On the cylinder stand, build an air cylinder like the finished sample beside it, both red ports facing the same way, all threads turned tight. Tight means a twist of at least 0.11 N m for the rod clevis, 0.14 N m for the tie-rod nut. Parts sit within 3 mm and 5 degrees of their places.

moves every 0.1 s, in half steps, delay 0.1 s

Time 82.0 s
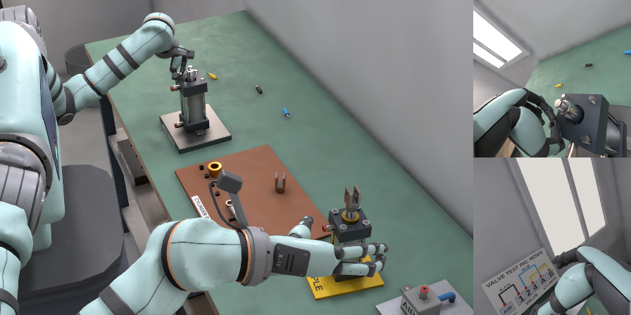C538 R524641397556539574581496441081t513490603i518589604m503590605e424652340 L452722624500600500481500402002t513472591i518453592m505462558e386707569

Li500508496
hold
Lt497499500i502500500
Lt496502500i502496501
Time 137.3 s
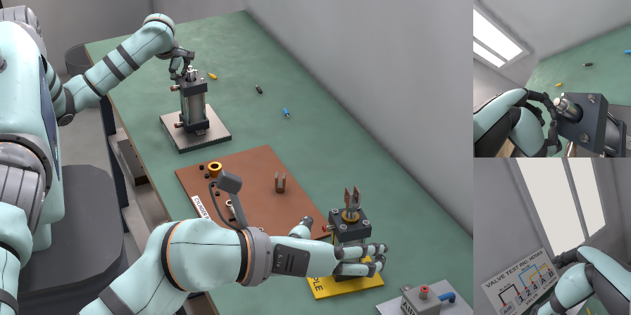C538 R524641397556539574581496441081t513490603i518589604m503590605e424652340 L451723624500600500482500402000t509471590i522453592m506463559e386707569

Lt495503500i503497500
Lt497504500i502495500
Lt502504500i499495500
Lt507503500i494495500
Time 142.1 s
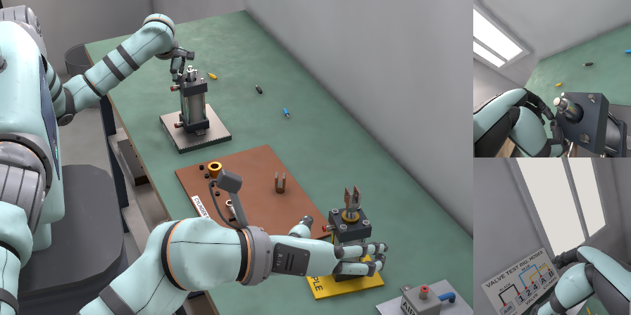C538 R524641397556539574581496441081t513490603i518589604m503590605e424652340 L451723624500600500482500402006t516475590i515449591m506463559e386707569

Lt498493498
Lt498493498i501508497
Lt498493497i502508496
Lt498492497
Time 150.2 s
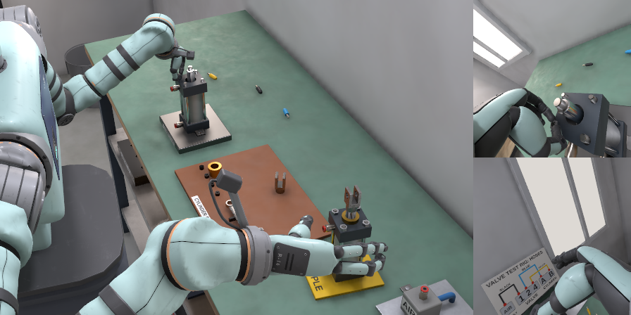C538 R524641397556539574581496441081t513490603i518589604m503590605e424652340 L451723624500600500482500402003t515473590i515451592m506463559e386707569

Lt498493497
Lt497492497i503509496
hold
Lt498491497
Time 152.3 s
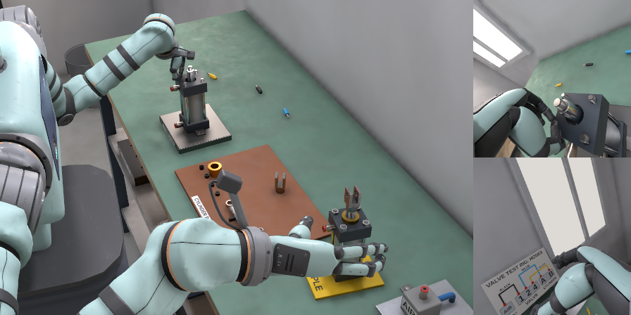C538 R524641397556539574581496441081t513490603i518589604m503590605e424652340 L451723624500600500482500402003t514472590i515450592m506463559e386707569

Lt497492498
Li502509496
Lt498491498
Li499509496
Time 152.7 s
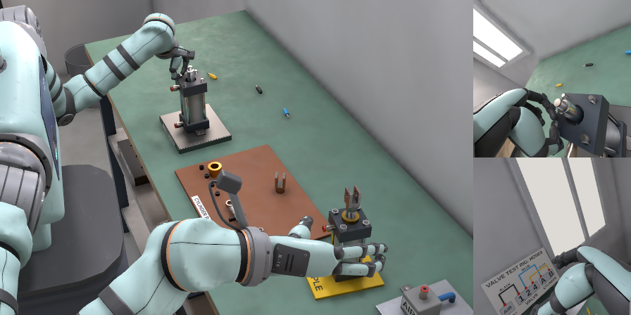C538 R524641397556539574581496441081t513490603i518589604m503590605e424652340 L451722624500600500482500402002t512471590i520452592m506463559e386707569

Lt495501500i502500499
Lt494504500i504495500
hold
Lt500504500i500494501
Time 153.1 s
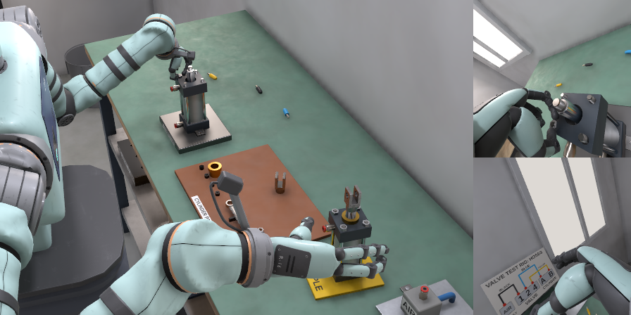C538 R524641397555539574581496441081t513490603i518589604m503590605e424652340 L451723624500600500483500402002t506472590i524453591m506463559e386707569

Lt506503500i495495500
Lt510503500i491496500
Lt509502500i492498500
Lt505499500i495502500
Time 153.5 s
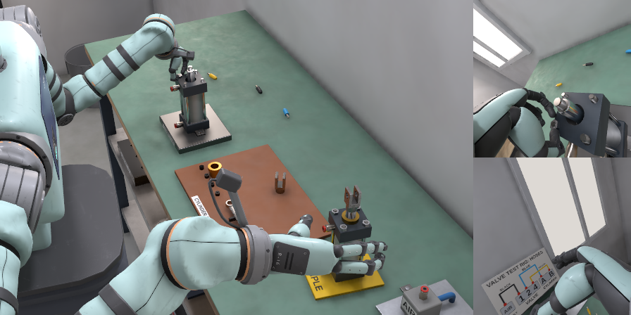C538 R524641397556539574581496441081t513490603i518589604m503590605e424652340 L451723624500600500482500402008t512476590i518447592m506463559e386707569

Lt502495499i499507499
Lt501491498i501511497
Lt499492498
hold
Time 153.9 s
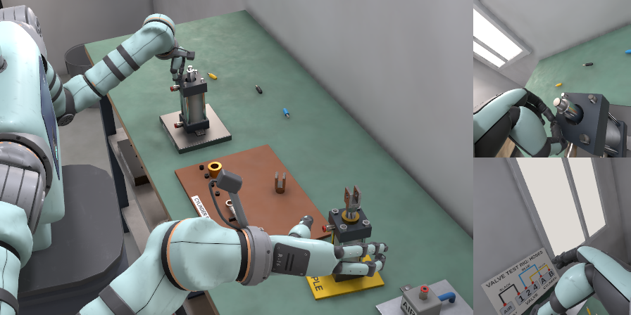C538 R524641397556539574581496441081t513490603i518589604m503590605e424652340 L451723624500600500482500402004t516473590i515451592m506463559e386707569

hold
Lt498493497i502508496
hold
Lt498493497
Li502509495
Lt498492497
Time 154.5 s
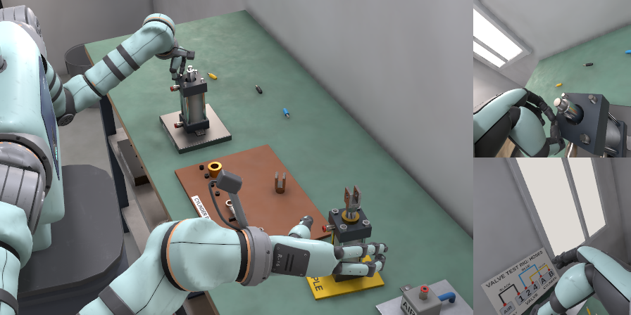C538 R524641397556539574581496441081t513490603i518589604m503590605e424652340 L451722624500600500482500402002t513472590i516451593m506463559e386707569

hold
Lt497501500i502500499
Lt496503500i502497499
Li503496500
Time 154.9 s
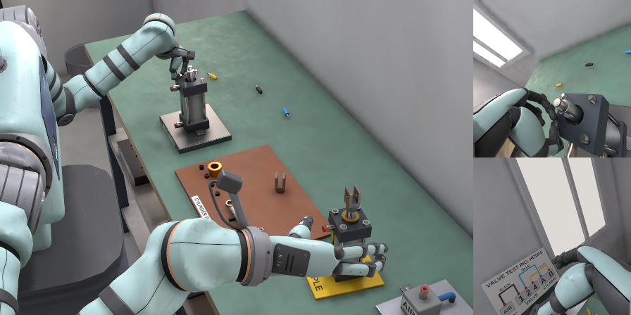C538 R524641397556539574581496441081t513490603i518589604m503590605e424652340 L451722624500600500483500402002t511472590i520452592m506463559e386707569

Lt499503500i501496500
Lt503503500i498497500
Lt506502500i494498500
Lt507502500i494498500
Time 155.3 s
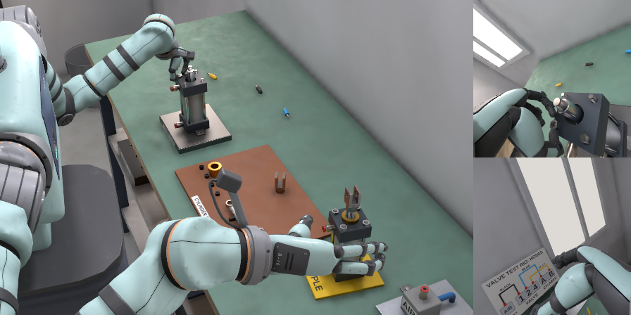C538 R524641397556539574581496441081t513490603i518589604m503590605e424652340 L451723624500600500482500402008t510475590i520447592m506463559e386707569

Lt505499500i496501500
Lt502496499i499506499
Lt500492499i501510498
Lt500491498i501510497
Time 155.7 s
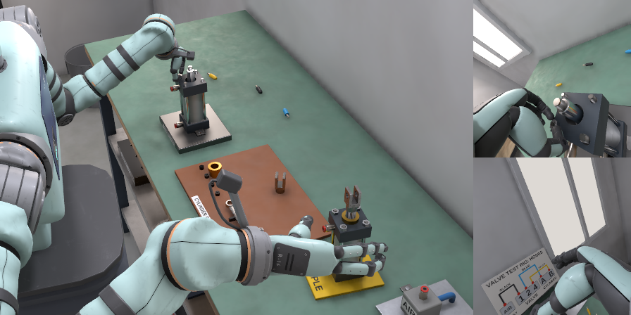C538 R524641397556539574581496441081t513490603i518589604m503590605e424652340 L451723624500600500482500402007t516475590i515448591m506463559e386707569

Lt498493498i501508497
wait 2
Li502508496
hold
Lt499493498
hold
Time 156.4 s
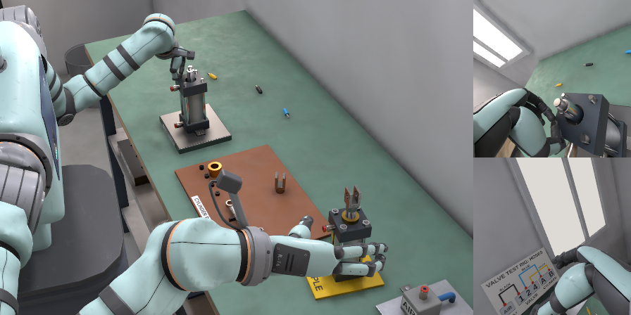C538 R524641397556539574581496441081t513490603i518589604m503590605e424652340 L451723624500600500482500402003t514472590i516451592m506463559e386707569

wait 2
Lt498502500i501498499
Lt498504500i502496499
hold
Lt501503500i500497500
Lt503502500i498498500
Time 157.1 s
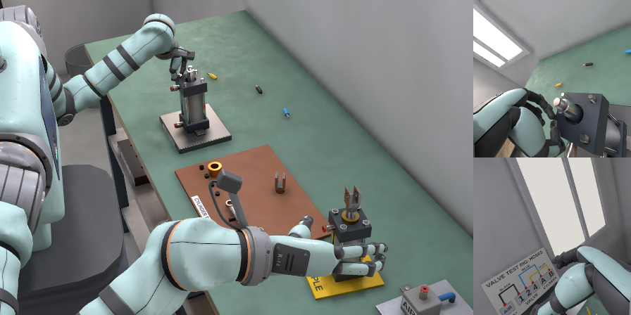C538 R524641397556539574581496441081t513490603i518589604m503590605e424652340 L451723624500600500482500402007t512475590i518448591m506463559e386707569

Lt504501500i497499500
Lt503500500i498500500
Lt501497500i499504500
Lt500493498i500508498
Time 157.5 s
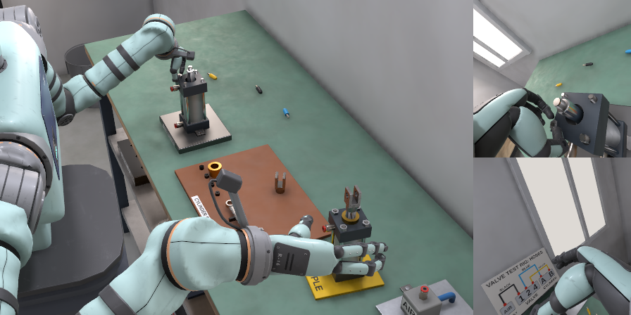C538 R524641397556539574581496441081t513490603i518589604m503590605e424652340 L451723624500600500482500402009t516476590i515446591m506463559e386707569

Lt500491497i501511497
Lt498492498
hold
hold
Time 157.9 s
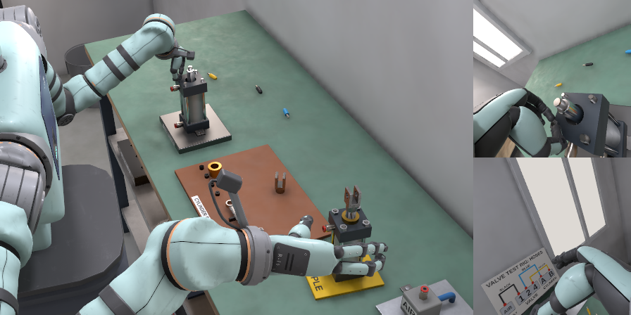C538 R524641397556539574581496441081t513490603i518589604m503590605e424652340 L451723624500600500482500402003t515473590i515451592m506463559e386707569

hold
Li502508496
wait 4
Lt500495498i500506497
Lt500500499i500501498
Lt500504500i500496499
Lt500504500
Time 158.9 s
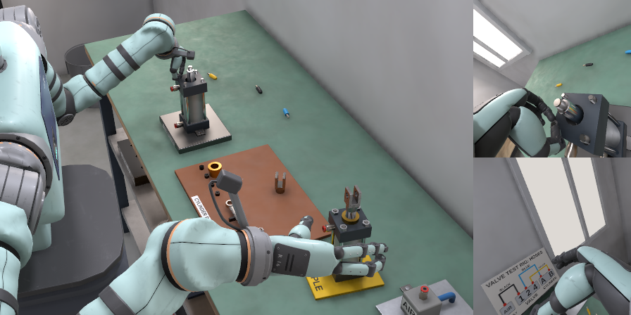C538 R524641397556539574581496441081t513490603i518589604m503590605e424652340 L451723624500600500482500402003t514472590i516451592m506463559e386707569

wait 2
Lt501501500
Lt500501500
Li499499500m500500501
Li499498500m500501504
Li499498500
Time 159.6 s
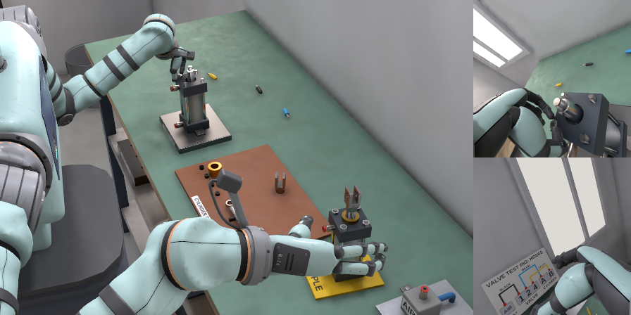C538 R524641397556539574581496441081t513490603i518589604m503590605e424652340 L451723624500600500482500402009t514476590i516447591m506463559e386707569

L499494502t500503501i499496500
L499478502i499497500
L501460498
L507450488500504500500e524498502
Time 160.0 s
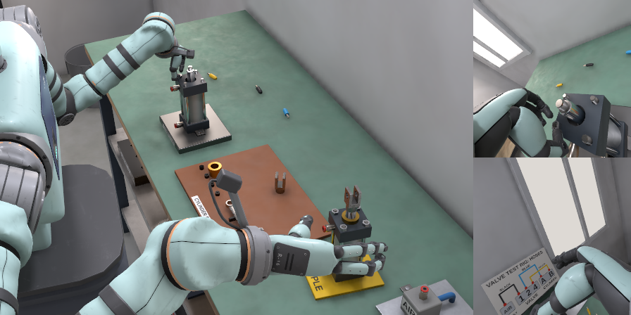C538 R524641397556539574581496441081t513490603i518589604m503590605e424652340 L451721624500600500483500402012t514478591i514443591m506464562e387707569

L511448477500510500500e525498501
L519458460500520500500e517502494
L525476445500530500500
L528486440500536500500
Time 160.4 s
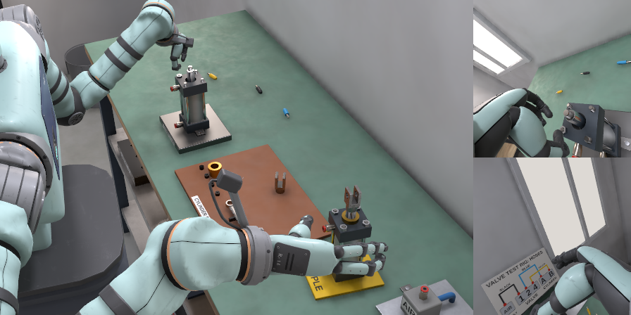C538 R524641397556539574581496441081t513490603i518589604m503590605e424652340 L454711619500600500474500403014t514479591i514442592m506464563e392707569

L529490438499536502500
L533494431499536502500
L538496423498536499500e506506490
L542496416498536499500e510506487
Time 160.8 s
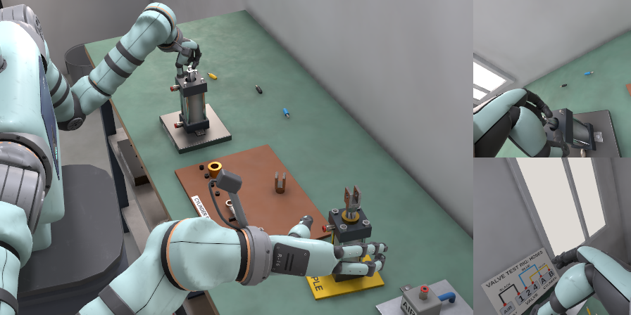C538 R524641397556539574581496441081t513490603i518589604m503590605e424652340 L460709606499600501452500412014t514479591i514442592m506464563e392708566

L542498413498536499500e516506484
L540498417498536499500e517504487
L538498423498536499500e517502491
L537498424498536499500
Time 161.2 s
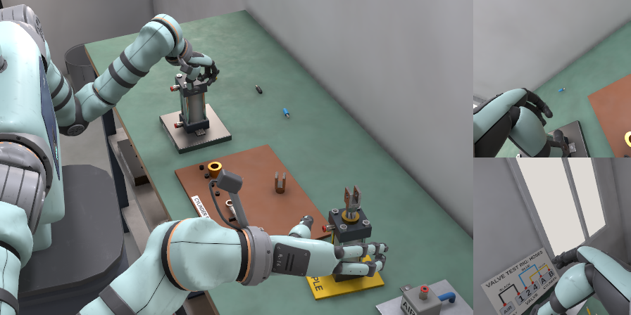C538 R524641397556539574581496441081t513490603i518589604m503590605e424652340 L470709585500600501427500432014t514479591i514442592m506464563e395710563

L536498426497536501500
L536498426497536501500
L536498426500536500500
L536498426498536499500
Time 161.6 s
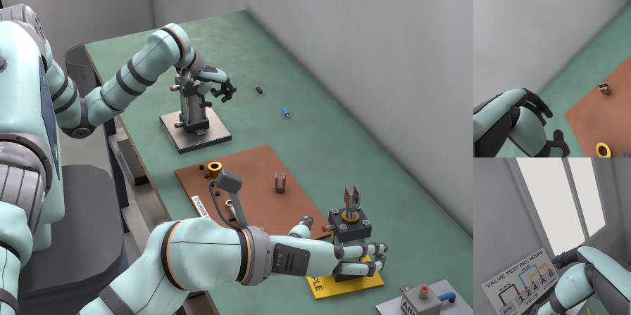C538 R524641397556539574581496441081t513490603i518589604m503590605e424652340 L479709568499600500411499454014t514479591i514442592m506464563e400710561

L535498425498536499500
L535500428498536499500
L533506431498536499500
L530514437498536499500
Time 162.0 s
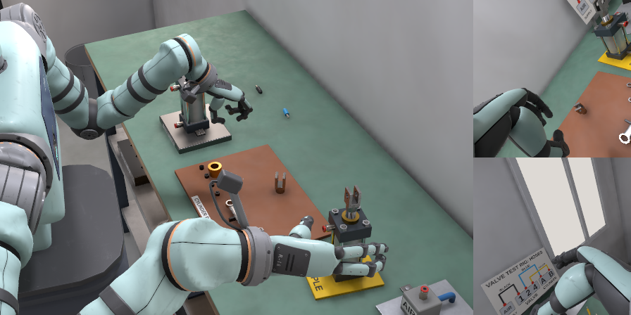C538 R524641397556539574581496441081t513490603i518589604m503590605e424652340 L487709551499600501402500481014t514479591i514442592m506464563e407709559

L527524442498536499500
L523534449498536499500
L522542455498536499500
L520552461498536499500
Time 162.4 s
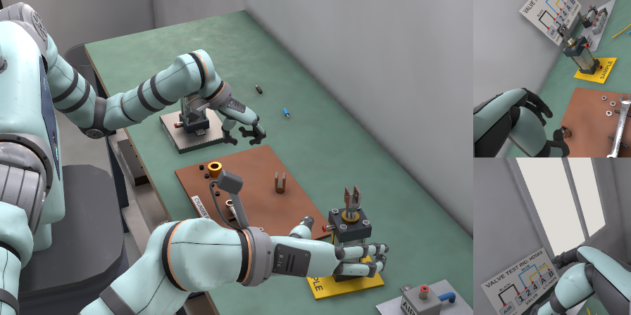C538 R525641397556539574581496441081t513490603i518589604m503590605e424652340 L494715537500600501400499509014t514479591i514442592m506464563e411708559

L517560466498536499500
L513568470498536499500
L510574476498536499500
L510578478498536499500
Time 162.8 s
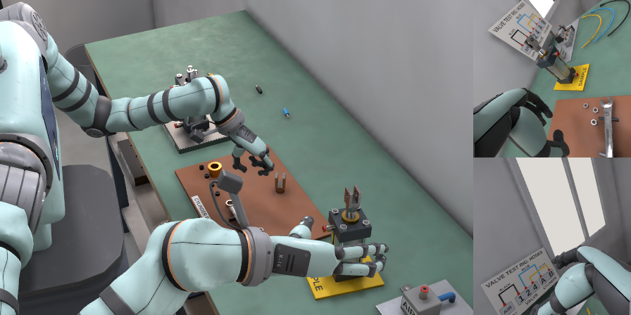C538 R524641397556539574581496441081t513490603i518589604m503590605e424652340 L498726529500600501406499533014t514479591i514442592m506464563e412707559

L511578477500534500500
L511574477500534500500
L509566480498532499500
L506548485498522499500
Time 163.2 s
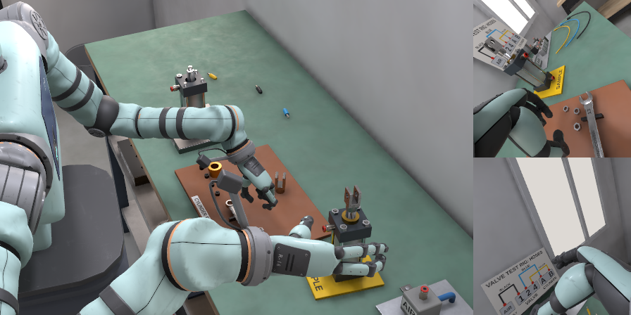C538 R524641397556539574581496441081t513490603i518589604m503590605e424652340 L501746522499600501420499560014t514479591i514442592m506464563e415706558

L502528492500514500500
L499512497
hold
hold
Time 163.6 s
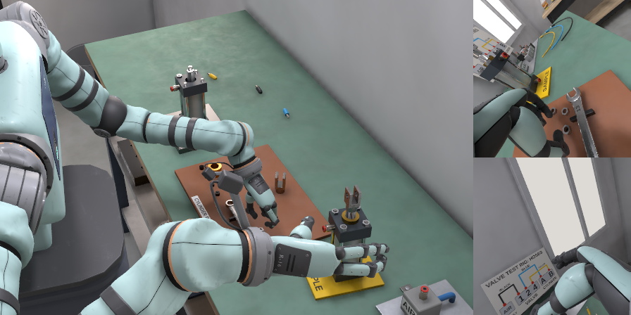C538 R525641397555539574581496441081t513490603i518589604m503590605e424652340 L502754520499600500428499570014t514479591i514442592m506464563e418706557

hold
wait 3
L496506502e496506491
L496518502498500499500
L499524502
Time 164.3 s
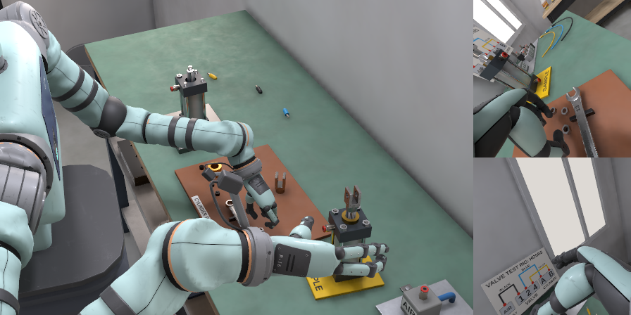C538 R525641397555539574581496441081t513490603i518589604m503590605e424652340 L502755520499600500428499570014t514479591i514442592m506464563e417706556

L499526502
L497524501
L497516501
L497508501501500498500
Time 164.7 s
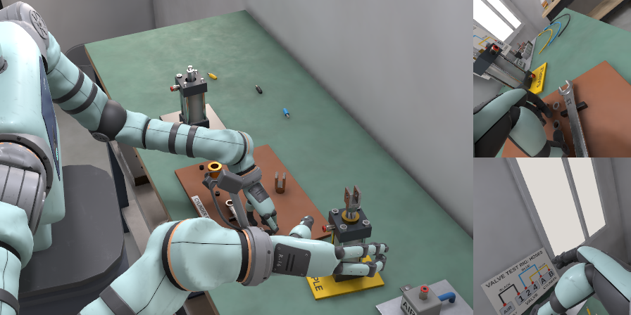C538 R525641397556539574581496441081t513490603i518589604m503590605e424652340 L502760520499600500428500570014t514479591i514442592m506464563e417707554

hold
hold
hold
Lt500497500i500502501
Lt501495500i501504501
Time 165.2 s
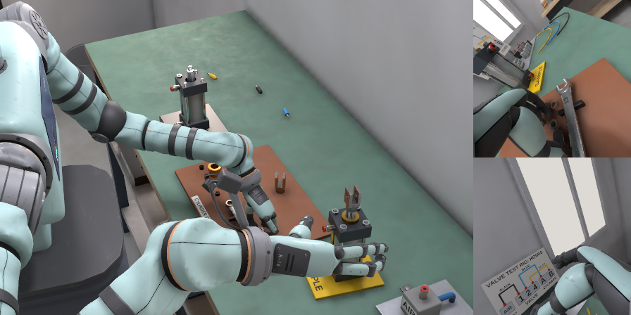C538 R524641397556539574581496441081t513490603i518589604m503590605e424652340 L502762520500600500428500570014t514479591i514442591m506464563e417707554

Li501505501
Li500505500
Lt500498500i500505500
Li500505500
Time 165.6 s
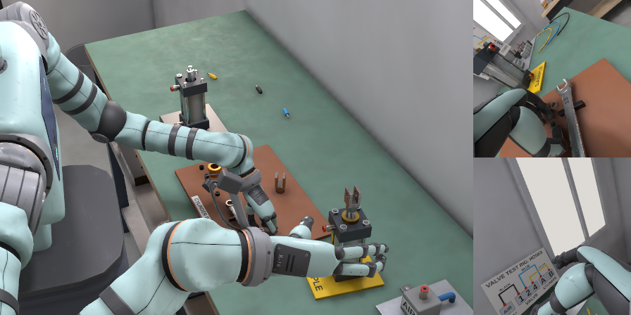C538 R524641397556539574581496441081t513490603i518589604m503590605e424652340 L502762520500600500428500570006t515475591i515448591m506464563e417707554

Lt500498500
Lt500502500i500499500
Lt500499499i500501499m500500499
Lt500497498i501504498m500500497
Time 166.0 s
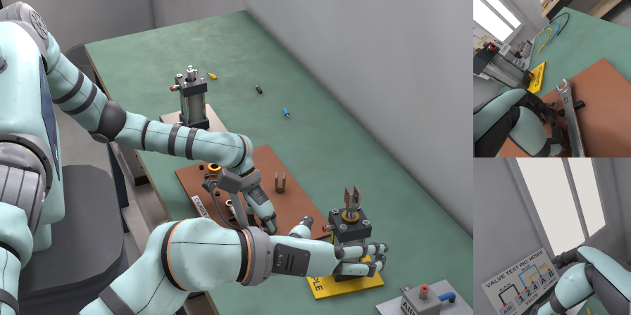C538 R524641397556539574581496441081t513490603i518589604m503590605e424652340 L502762520500600500428500570004t515474591i515450591m506464563e417707554

Lt501495498
Lt501495498i501505498m500500497
Lt501495498m500500497
Li501505498
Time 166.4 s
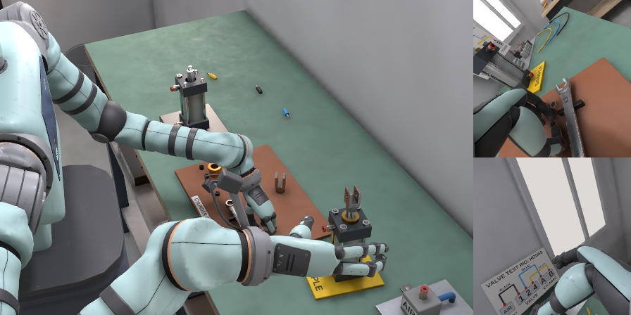C538 R525641397555539574581496441081t513490603i518589604m503590605e424652340 L502762520500600500428500570003t515473590i516451590m506464560e417707554

Lm500500497
L499496502t500495498
L498480503
L496464507t500494498i500506498m500500498
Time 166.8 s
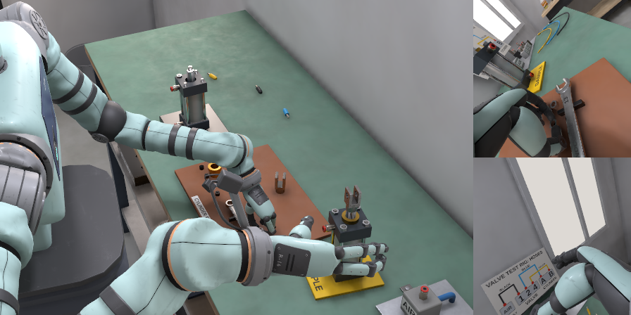C538 R525641397555539574581496441081t513490603i518589604m503590605e424652340 L502761520500600500428500570003t515473590i516451591m506464556e417707554

L492458518500492500500
L487456530500482500500
L482462543498474499500t501494498m500499498
L479470552498468499500
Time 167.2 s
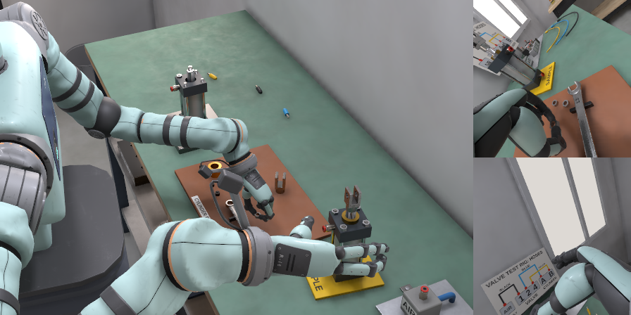C538 R525641397555539574581496441081t513490603i518589604m503590605e424652340 L501752525500600500422500562003t514473590i515452591m506464554e414707557

L478474557500466500500
L477474559500464500500
L477474559500464500500
L477474559500466500500e464506502
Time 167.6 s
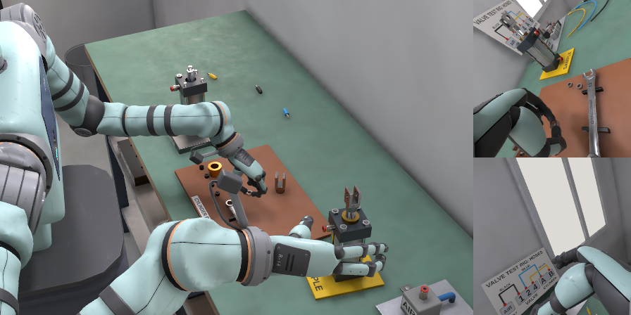C538 R524641397555539574581496441081t513490603i518589604m503590605e424652340 L496747537501600500408501539004t515473590i515452591m506463553e405708561

L476476560500466500500
L477476559500466500500
L477474559502464501500
L477474559502464501500
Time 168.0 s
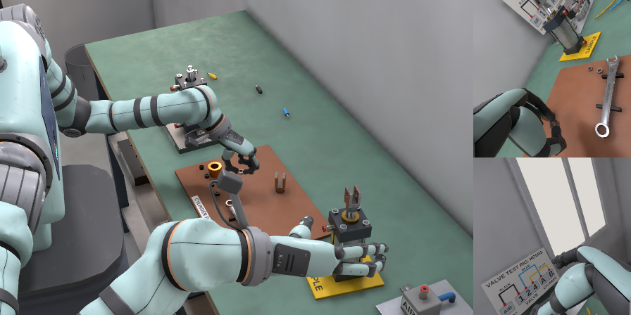C538 R524641397555539574581496441081t513490603i518589604m503590605e424652340 L492742549501600499401501517004t515473590i515452591m506463553e397709562

L477474559500466500500
L477474559500466500500
L479476560500464500500
L480476558500464500500
